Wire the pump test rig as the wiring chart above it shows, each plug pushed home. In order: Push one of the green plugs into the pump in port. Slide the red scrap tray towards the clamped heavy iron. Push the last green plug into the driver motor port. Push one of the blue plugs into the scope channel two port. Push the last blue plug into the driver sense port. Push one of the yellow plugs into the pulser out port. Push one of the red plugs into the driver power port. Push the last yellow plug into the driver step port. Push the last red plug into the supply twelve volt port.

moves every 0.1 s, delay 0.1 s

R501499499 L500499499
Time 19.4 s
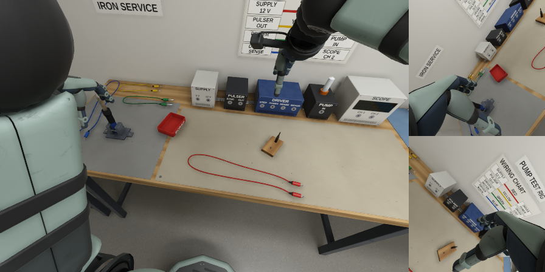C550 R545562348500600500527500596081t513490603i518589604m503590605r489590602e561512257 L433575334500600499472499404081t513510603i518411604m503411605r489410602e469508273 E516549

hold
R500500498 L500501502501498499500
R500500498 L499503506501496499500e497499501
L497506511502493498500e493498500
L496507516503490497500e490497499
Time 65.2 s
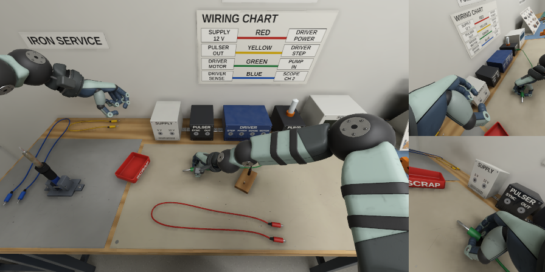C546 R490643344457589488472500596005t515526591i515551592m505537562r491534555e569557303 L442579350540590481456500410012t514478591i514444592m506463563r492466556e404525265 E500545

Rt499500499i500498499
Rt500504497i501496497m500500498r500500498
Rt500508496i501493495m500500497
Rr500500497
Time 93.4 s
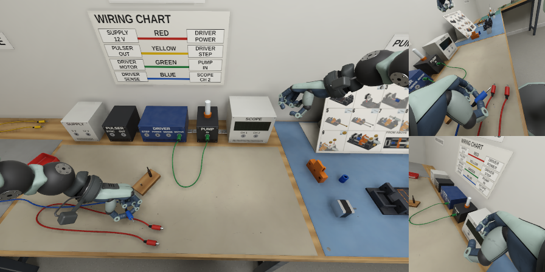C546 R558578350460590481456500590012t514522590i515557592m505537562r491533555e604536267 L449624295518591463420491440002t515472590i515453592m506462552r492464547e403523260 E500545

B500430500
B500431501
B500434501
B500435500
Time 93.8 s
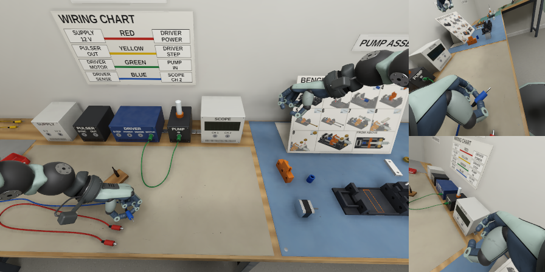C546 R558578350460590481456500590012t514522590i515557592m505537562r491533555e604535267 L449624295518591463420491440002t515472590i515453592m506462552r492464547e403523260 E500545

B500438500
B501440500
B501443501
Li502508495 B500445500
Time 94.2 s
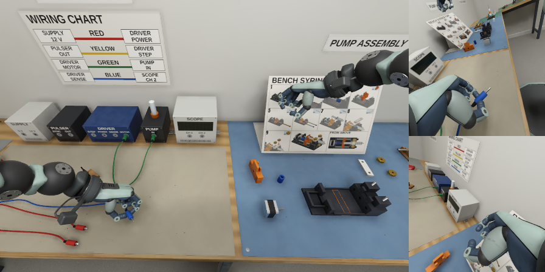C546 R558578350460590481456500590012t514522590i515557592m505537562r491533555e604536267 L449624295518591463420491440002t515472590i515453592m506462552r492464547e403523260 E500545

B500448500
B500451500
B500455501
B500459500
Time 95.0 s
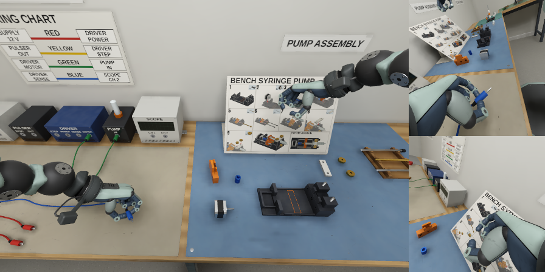C546 R558578350460590481456500590012t514522590i515557592m505537562r491533555e604536267 L449624295518591463420491440002t515472590i517453592m506462552r492464547e402523260 E500545

B500476500
B500480500
B500484500
B500488500
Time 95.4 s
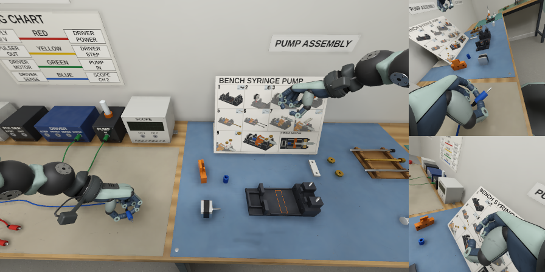C546 R558578350460590481456500590012t514522590i515557592m505537562r491533555e604536267 L449624295518591463420491440002t515472590i517453592m506462552r492464547e403523260 E500545

B500492500
hold
hold
hold
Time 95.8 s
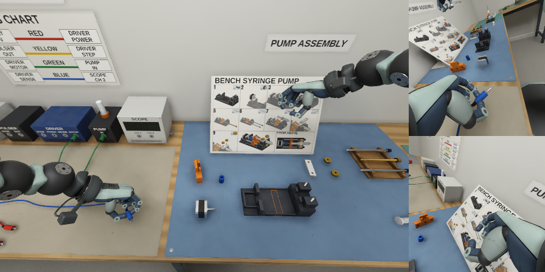C546 R558578350460590481456500590012t514522590i515557592m505537562r491533555e604536267 L449624295518591463420491440002t515472590i517453592m506462552r492464547e403523260 E500545

L499498501500496500500
L499495504499491501500
L499495507498486501500
L499496509498483501500
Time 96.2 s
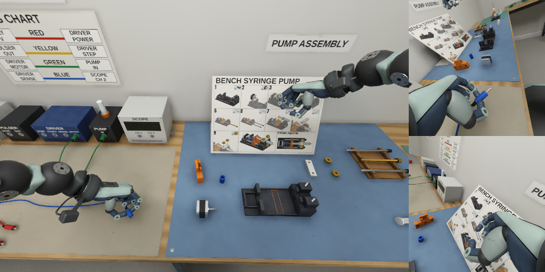C546 R558578350460590481456500590012t514522590i515557592m505537562r491533555e604536267 L449623297521591463428489431002t515472590i517453592m506462552r492464547e403522258 E500545

L498497512498481500500
L497497513498481500500
L497498514498481501500
L498499514498481501500
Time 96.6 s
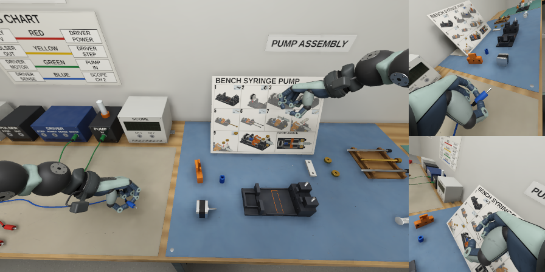C546 R558578350460590481456500590012t514522590i515557592m505537562r491533555e605536267 L449622303530590467449486415002t515472590i517453592m506462552r492464547e403521257 E500545

L498499515497481500500
L498499515497481500500
L498499516498481500500
L498500516498481500500
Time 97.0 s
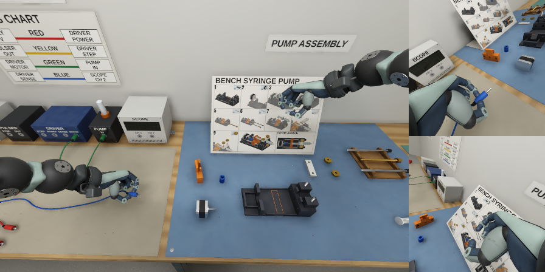C546 R558578350460590481456500590012t514522590i515557592m505537562r491533555e605535267 L448622310538589473475482405002t515472590i517453592m506462552r492464547e405521258 E500545

L497500516498481499500
L497500517498481499500
L497501517498481499500
L498501517498482499500
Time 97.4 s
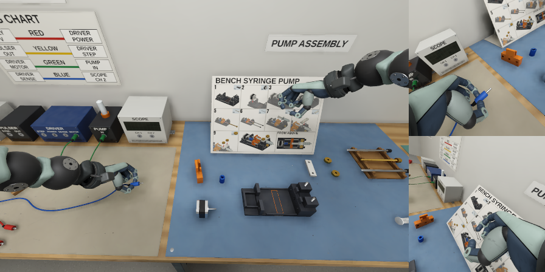C546 R558578350460590481456500590012t514522590i515557592m505537562r491533555e605536267 L447623318545587482502479402002t515472590i517453592m506462552r492464547e408520262 E500545

L498501517498482499500
L498501517498481498500
L498501517498481498500
L498502517498481498500t502493498
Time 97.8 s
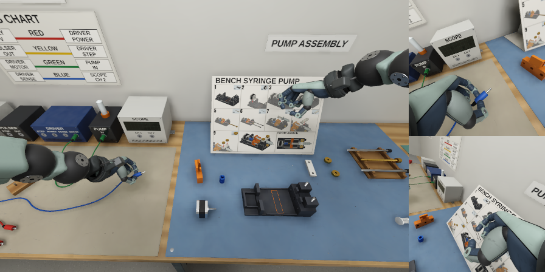C546 R558578350460590481456500590012t514522590i515557592m505537562r491533555e604535267 L447623326551586492527475407002t515472590i517453592m506462552r492464547e412520266 E500545

L498502518498481498500
L498502518498481498500
L498502519499481498500
L498503518499481498500
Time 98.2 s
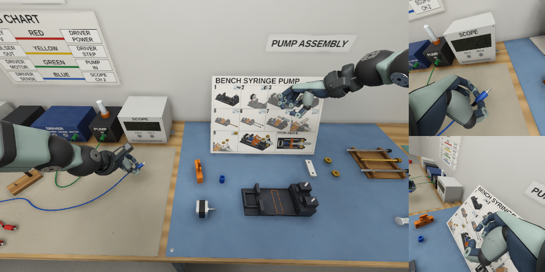C546 R558578350460590481456500590012t514522590i515557592m505537562r491533555e604535267 L446624334553584504551472418002t516472591i517453592m506462552r492464547e419520272 E500545

L498503518499481498500
L498503519499481498500
L498504519499481497500
L498504519499481497500
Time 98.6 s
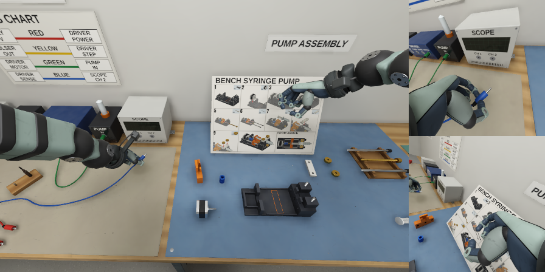C546 R558578350460590481456500590012t514522590i515557592m505537562r491533555e604535267 L445626343553583517570468436002t516472591i517453592m506462552r492464547e425521278 E500545

L498504520499481497500
L498505520499481498500
L498507521499481498500
L499507521500482497500
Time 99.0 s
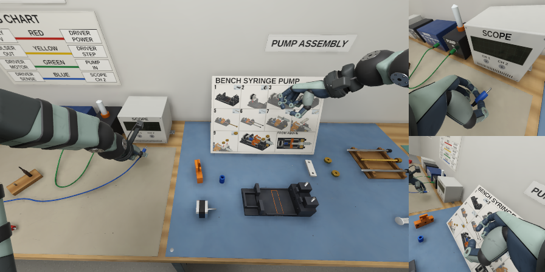C546 R558578350460590481456500590012t514522590i515557592m505537562r491533555e604535267 L444629352549582530584465458002t516472591i517453592m506462552r492464547e432525285 E500545

L498508521500484497500
L498510520500487498500
L498511518501492499500
L499510514501497500500
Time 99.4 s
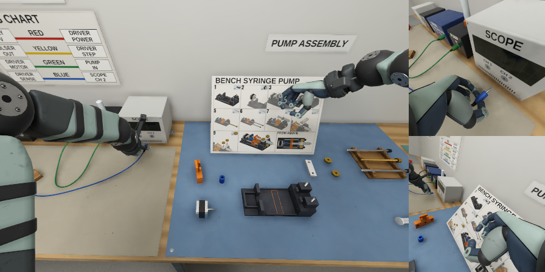C546 R558578350460590481456500590012t514522590i515557592m505537562r491533555e604535267 L444633361545580539589462474002t516472591i517453592m506462552r492464547e436532291 E500545

L499506507
L499502501500500500500
hold
L499499499
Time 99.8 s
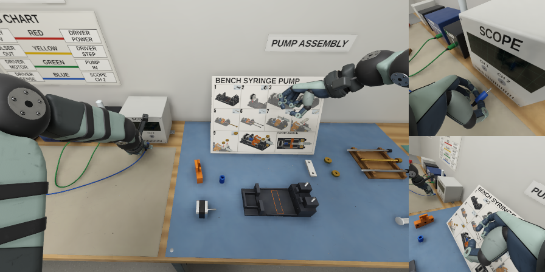C546 R558578350460590481456500590012t514522590i515557592m505537562r491533555e604535267 L444635363545580539589462475002t516472591i517453591m506462552r492464547e437534293 E500545

L500499500
L501501504
L502502509
L503503511
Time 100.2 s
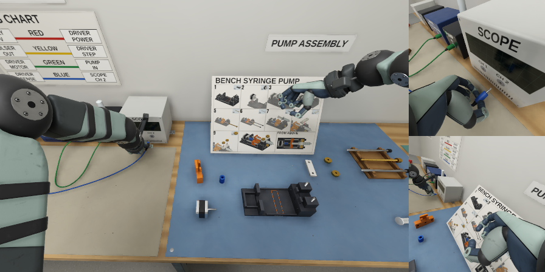C546 R558578350460590481456500590012t514522590i515557592m505537562r491533555e604535267 L444635366545580539589462475002t516472591i517453591m506462552r492464547e437535294 E500545

L503503511
L501501508
L500500505t503493497i500507496
L499499503
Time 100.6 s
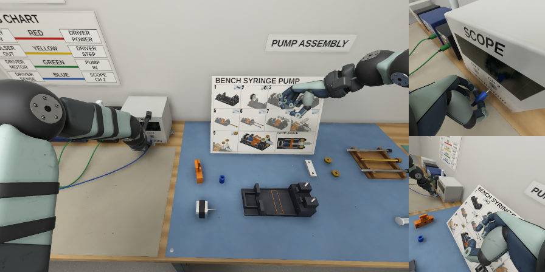C546 R558578350460590481456500590012t514522590i515557592m505537562r491533555e604535267 L445636369545580539589462475002t516472591i517453591m506462552r492464547e439537295 E500545

L499499502
L499499502
L499499502
L500500501
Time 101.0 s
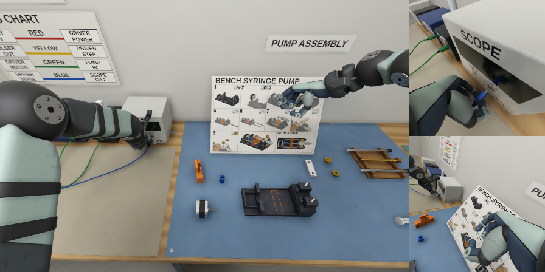C546 R558578350460590481456500590012t514522590i515557592m505537562r491533555e604535267 L445636371545580539589462475002t518473591i516453591m506462552r492464547e439538296 E500545

Lt500491496i502508496
Lt500489495i502509495
Lt500490495i501508495
L499499499t500493497i499507496
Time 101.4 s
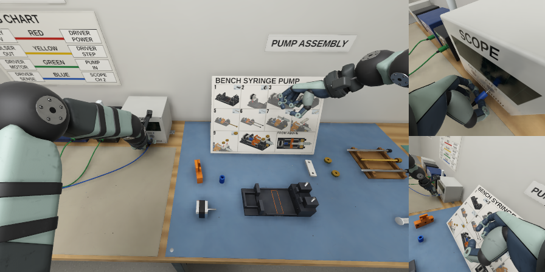C546 R558578350460590481456500590012t514522590i515557592m505537562r491533555e604535267 L445636371545580539589462475002t518472590i518453591m506462552r492464547e439538296 E500545

Li499508495
Li501506497
hold
hold
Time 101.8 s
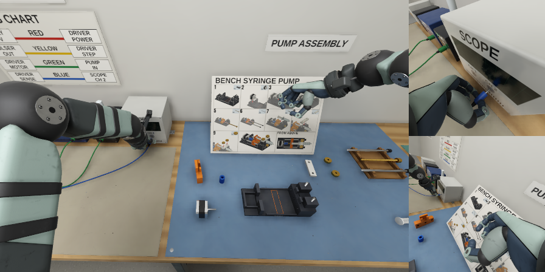C546 R558578350460590481456500590012t514522590i515557592m505537562r491533555e604535267 L445636371545580540589462475002t517472590i516453592m506462552r492464547e439538296 E500545

Lt500493497
hold
L500499499498499500500t500490495i501509494m500500501
L501497499494496500500t500486493i502513492
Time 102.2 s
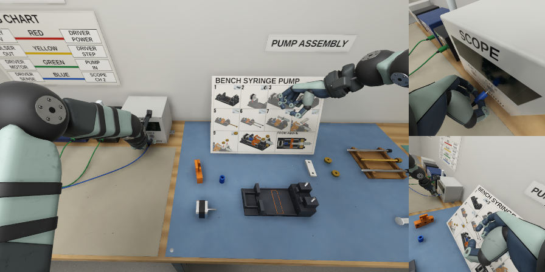C546 R558578350460590481456500590012t514522590i515557592m505537562r491533555e604535267 L445636371545581539589462475002t517472590i515453591m506462553r492464547e439538296 E500545

L501496499490494500500
L501496500488494500500t501486493i503513492
L501496501488494500500m500500499
L502496501488494500500
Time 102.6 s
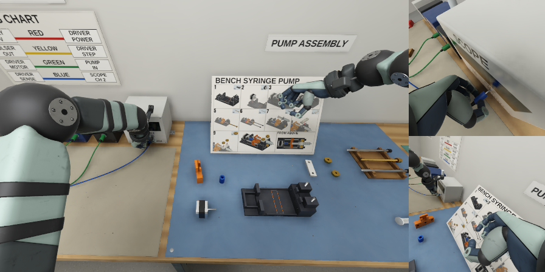C546 R558578350460590481456500590012t514522590i515557592m505537562r491533555e604535267 L446635371542586529591460490001t516471590i516453591m506462553r492464547e443540297 E500545

L502496502490493500500t501485492i503514491
L501497505493493500500t502482489i504517488
L500498507495492500500t503479487i505520485
L500498508496492500500t503477485i505522483
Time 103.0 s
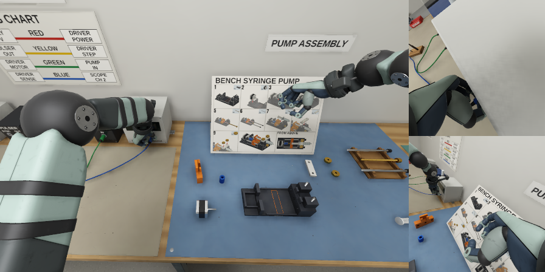C546 R558578350460590481456500590012t514522590i515557592m505537562r491533555e604535267 L446634372539589523591459504000t516471590i516453591m506462552r492464547e448545300 E500545

L500497509497492500500t504475483i506523480
L500498511498494500500t505473480i507525477
L500498512499496500500
L500498511501498500500
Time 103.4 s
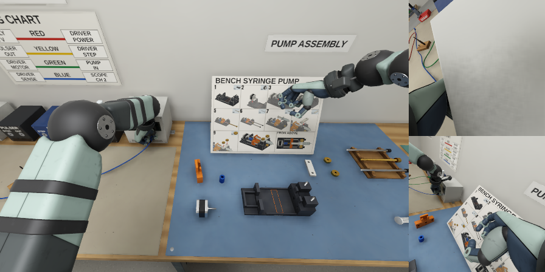C546 R558578351460590481456499590012t514522590i515557592m505537562r491533555e604536268 L447634375537590522590460515000t512469589i515452591m506462552r492464547e451551303 E500545

Lt507475481
hold
L500496503
L500497501502502500500
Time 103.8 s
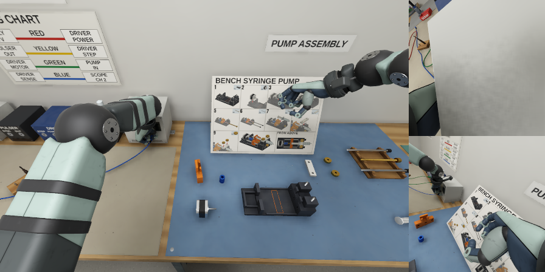C546 R558578350460590481456500590012t514522590i515557592m505537562r491533555e604536268 L447634376536590523590460516000t510468589i515452592m506462552r492464547e451551303 E500545

L500497500502503500500
L500497500
hold
hold
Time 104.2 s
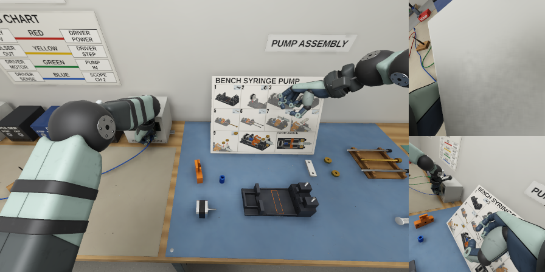C546 R558578350460590481456500590012t514522590i515557592m505537562r491533555e605535267 L447634375537590523590459514000t511468589i515452592m506462552r492464547e451549302 E500545

R498499498 Lt505484490i504518488
R496500497 L500496500t501497499i501504499
R495500496 L499492498t500501500i500501500
R495500495500501500500 L497487495i500500499
R494500494 L497483491501504501500t500501499i500501498
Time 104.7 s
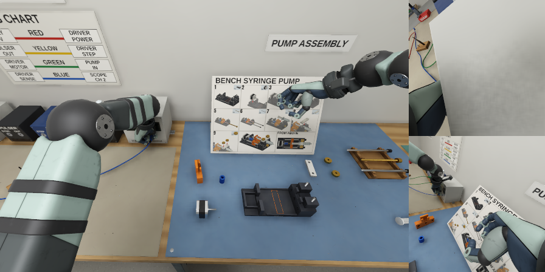C546 R557578349460590481457500590012t514522590i515557592m505537562r491533555e605535266 L446632374537590523590459513001t511469589i515450593m506462552r492464547e450547300 E500545

R493499493 L497482488501507502500t500502500i500501498
R491500493 L497483487501512503500t501505501i500496500m500501503r500501503
R489500494500501500500 L497485487502516503500t502508501i499493500m500501505r500502505
R487501492500502500500 L497485488502518503500t502506501r500502506
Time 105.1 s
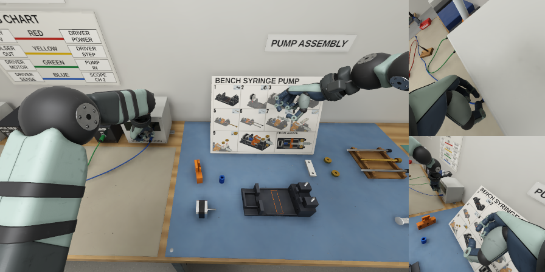C546 R554579347460590481457500590012t514522590i515557592m505537562r491533555e605535265 L445625370537591520593462501004t512473589i515448592m506463554r492465548e448537296 E500545

R486501490 L498484489502518503500m500500505
R484501489500502501500 L498483490503518503500t501501501m500500505r500500503
R483502488500502501500 L498483490504519503500r500500502
R482502488500503501500 L498484491504519503500m500500503r500500502
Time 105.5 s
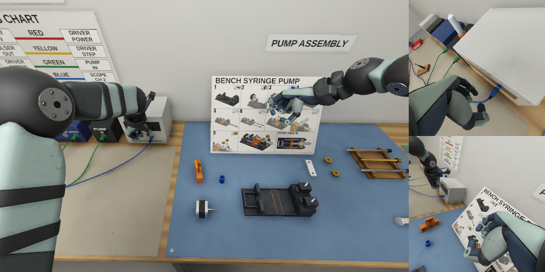C546 R548580343458589482460500592012t514522590i515557592m505537562r491533555e607536263 L445619366537592514591467475011t514477590i514444592m506463560r492466554e445529290 E500545

R481503488500503500500 L498484492503518503500
R481503488500503500500 L498484492503518502500
R481503487500503501500 L497484492504518502500
R481503487500503501500 L497483492504518502500
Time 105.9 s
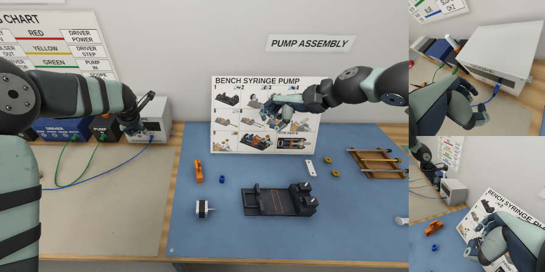C546 R540581339457589484464500593012t514522590i515557592m505537562r491533555e607535262 L444613362537593508582472450011t514477591i514444592m506463562r492466555e442522283 E500545

R482504487500504501500 L498483493504518502500
R482504488499504501500 L498484493504518501500
R482504488499504501500 L498484494505519500500
R481504488500504500500 L498484493504519500500
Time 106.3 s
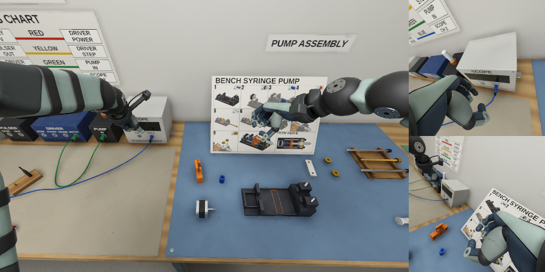C546 R533583334455588486469500595012t514522590i515557592m505537562r491533555e606534262 L444606360536593504566477428011t514477591i514444592m506463562r492466555e437517277 E500545

R482505488500504500500 L498484493504518500500
R482505487500504501500 L499484493504518500500
R483505488500504501500 L499484494505518500500
R482506488500504501500 L498484494505518500500
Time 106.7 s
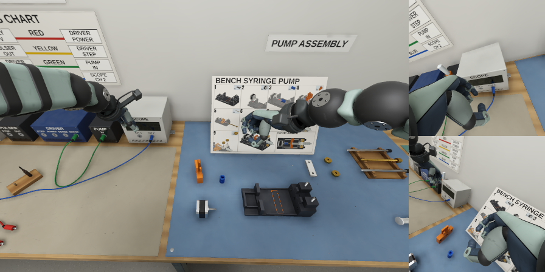C546 R525585329454588488475500597012t514522590i515557592m505537562r491533555e605532263 L443599357537593500544482412011t514477591i514444592m506463562r492466555e431515271 E500545

R482506488500504501500 L498484494504518499500
R482506488500504501500 L498484494504519498500
R483506488500504501500 L498484495504519498500
R484507488500504501500e490496508 L498485494504518498500
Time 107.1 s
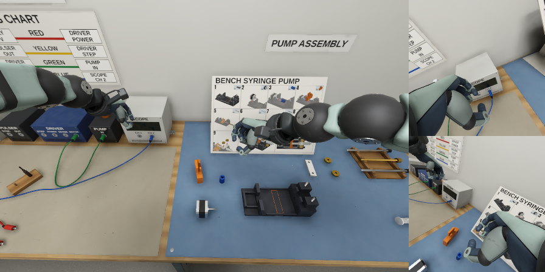C546 R518588325452587491481500598012t514522590i515557592m505537562r491533555e601529265 L443593355538592496518488402011t514477591i514444592m506463562r492466555e424514267 E500545

R484508488500504500500e489495509 L499485494503518498500
R485508489500503500500 L500485495503518498500
R486507490500502500500 L500485495504519498500
R488506492500502501500 L499486495503518497500
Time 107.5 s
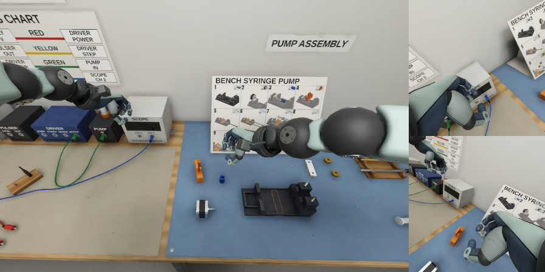C546 R512592321451587493486500599012t514522590i515557592m505537562r491533555e596527268 L443587353539592490491493401011t514477591i514444592m506463562r492466555e417516265 E500545

R490505492500502501500 L499486495503518497500
R491505493 L500487495503517497500
R492504494 L500488495502516497500
R494504495 L500489496501513497500
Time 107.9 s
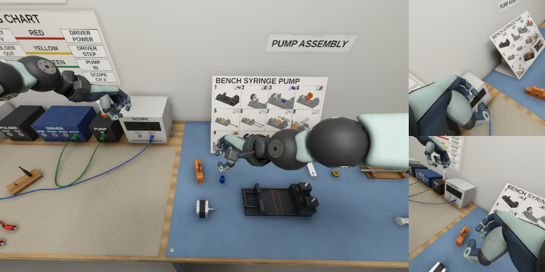C546 R507594318450587494488500599012t514522590i515557592m505537562r491533555e592525270 L442581351539591484466498406011t514477591i514444592m506463562r492466555e412520266 E500545

R495503496 L500491497501509498500
hold
R500500498 L501498498
L501499498500500500500
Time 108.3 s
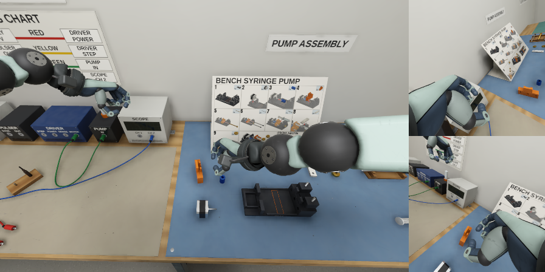C546 R505595317450587494488500599012t514522590i515557592m505537562r491533555e591525270 L442578351539590481456500410011t514477591i514444592m506463562r492466555e410521267 E500545

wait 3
L501499499
hold
hold
L501499499
R501500499
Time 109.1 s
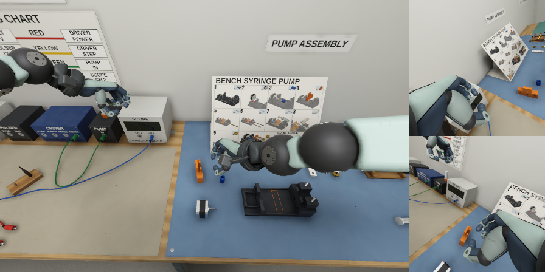C546 R506595317450587494488500599012t514522590i515557592m505537562r491533555e591525270 L442578351539590481456500410011t514477591i514444592m506463562r492466555e410521267 E500545

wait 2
R501499499 B500503500
B500508500
B500513500
B499518500
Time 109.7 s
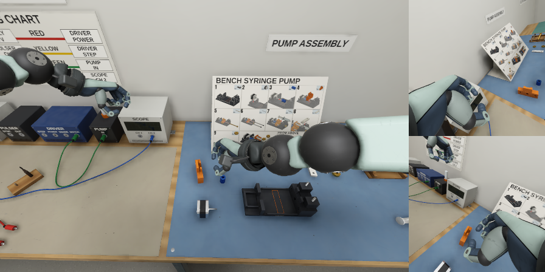C546 R505595317450586494488500599012t514522590i515557592m505537562r491533555e590525270 L442578351539590481456500410011t514477591i514444592m506463562r492466555e409521267 E500545

B499522500
B499526499
B500530499
B499534500
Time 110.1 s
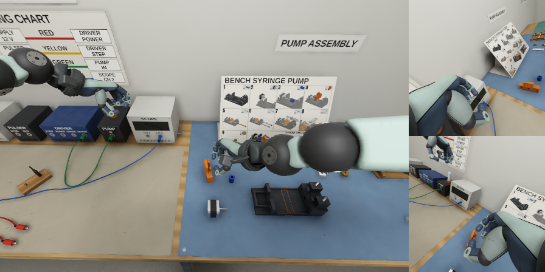C546 R506595317450587494488500599012t514522590i515557592m505537562r491533555e589525270 L442578351539590481456500410011t514477591i514444592m506463562r492466555e408521267 E500545

B499538500
B499542500
B499545499
B499548499
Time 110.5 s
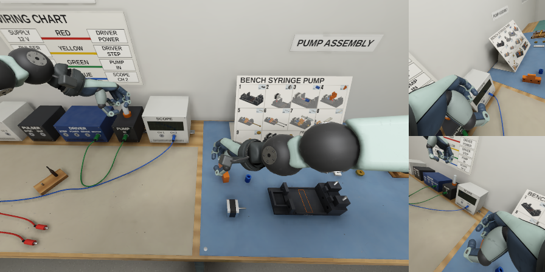C546 R506595317450587494488500599012t514522590i515557592m505537562r491533555e588525270 L442578351539590481456500410011t514477591i514444592m506463562r492466555e407521267 E500545

B499551499
B498555500
B498558500
B498561500
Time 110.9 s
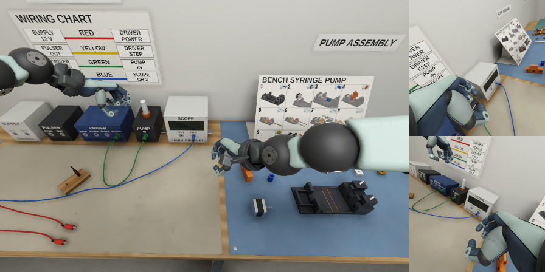C546 R505595317450587494488500599012t514522590i515557592m505537562r491533555e588525270 L442578351539590481456500410011t514477591i514444592m506463562r492466555e407521267 E500545

B499563499
B499565499
B498567499
B498569499
